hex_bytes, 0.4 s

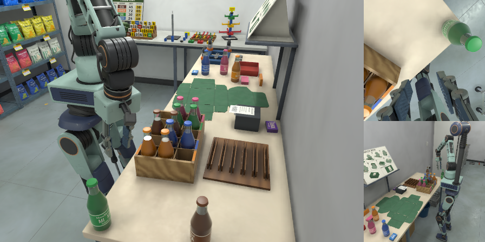R -181 427 580, -17 97 18, -70 1 -71, 45. Base. Camera 655, 0 52 86, 100 0 0

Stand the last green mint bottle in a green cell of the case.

8E3C097D38086EB806ABA800800800
